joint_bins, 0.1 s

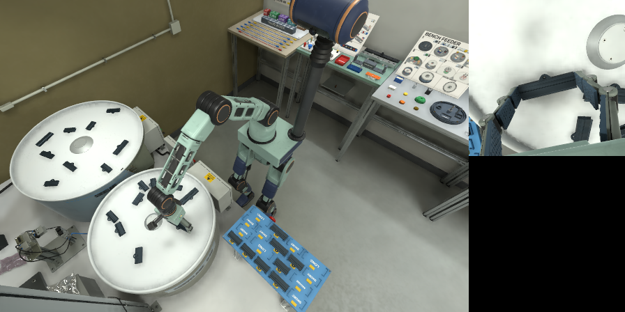R joints 0 46 3 82 -3 52 -13, 607 24 19, 0 0 -100, 30 -96 0, 100. Torso joints 424. Base. Camera 657 446 1011, -40 -41 -82, -70 72 -3

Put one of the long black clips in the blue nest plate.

128 127 128 128 128 129 128 173 128 128 128 128
